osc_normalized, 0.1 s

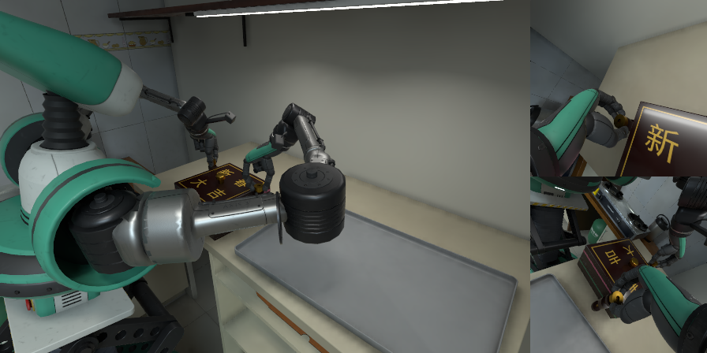R 467 -82 121, -1 0 -100, -43 90 0, 18, tips 14 30 124, 24 63 125, 6 64 125, -10 42 57, -22 42 51. L 475 161 120, 0 -1 -100, -69 -73 0, 18, tips 16 -29 124, 24 -63 125, 6 -63 125, -10 -41 57, -22 -41 53. Base. Camera -15 -643 529, 60 66 -46, 73 -68 -3

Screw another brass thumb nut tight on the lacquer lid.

[0.000, 0.000, 0.000, -0.015, 0.001, -0.323, 0.93, 0.000, 0.000, 0.000, 0.000, 0.000, 0.000, 0.000, 0.000, 0.000, 0.000, 0.000, 0.000, 0.000, 0.000, 0.000, -0.004, 0.000, 0.000, 0.003, -0.011, -0.311, 0.93, 0.000, 0.000, 0.000, 0.000, 0.000, 0.000, 0.000, 0.000, 0.000, 0.000, 0.000, 0.000, 0.000, 0.000, 0.000, 0.000, 0.000, 0.000]
